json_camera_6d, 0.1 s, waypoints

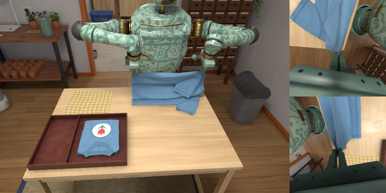R -59 -131 1081, -4 57 82, 5 82 -57, 6. L 328 -141 1105, -4 57 82, -6 -82 57, 4. Base. Camera 1479, 2 -80 -60
{"right": {"position": [-0.059, -0.131, 1.081], "rotation": [0.998, -0.021, 0.061, 0.052, 0.823, -0.565], "gripper": 0.006}, "left": {"position": [0.328, -0.141, 1.105], "rotation": [-0.998, 0.029, -0.064, -0.060, -0.818, 0.572], "gripper": 0.004}, "base": [0.000, 0.000, 0.000]}

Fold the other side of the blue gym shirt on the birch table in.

{"right": {"position": [-0.058, -0.115, 1.079], "rotation": [0.998, -0.018, 0.064, 0.051, 0.821, -0.569], "gripper": 0.007}, "left": {"position": [0.328, -0.128, 1.095], "rotation": [-0.998, 0.029, -0.064, -0.060, -0.818, 0.572], "gripper": 0.000}, "base": [0.000, 0.000, 0.000]}
